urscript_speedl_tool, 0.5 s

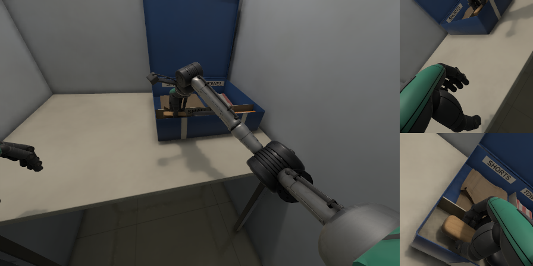R -76 324 535, -8 100 -1, -28 -2 96, 31, tips 14 23 124, 21 69 126, 4 69 126, -13 69 122, -27 65 109. L -349 299 176, 2 99 12, -23 13 -97, 62, tips 15 -8 124, 21 -85 126, 4 -86 125, -13 -86 122, -28 -88 109. Base. Head -22 24. Camera 433, 6 61 79, 100 -10 0

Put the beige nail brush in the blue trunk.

speedl(in_tool([-0.001, 0.000, 0.013, 0.00, 0.00, 0.00]), a=5) # right
rq_move(213) # right
set_thumb([0.001, -0.002, 0.000]) # right
set_index([0.000, 0.000, 0.000]) # right
set_middle([0.000, 0.000, 0.000]) # right
set_ring([0.000, 0.000, 0.000]) # right
set_little([0.000, 0.000, 0.000]) # right
speedl(in_tool([0.000, 0.000, 0.000, 0.00, 0.00, 0.00]), a=5) # left
rq_move(89) # left
set_thumb([0.000, 0.000, 0.000]) # left
set_index([0.000, 0.000, 0.000]) # left
set_middle([0.000, 0.000, 0.000]) # left
set_ring([0.000, 0.000, 0.000]) # left
set_little([0.000, 0.000, 0.000]) # left
set_base([0.000, 0.000, 0.000])
set_head([0.00, 0.00])
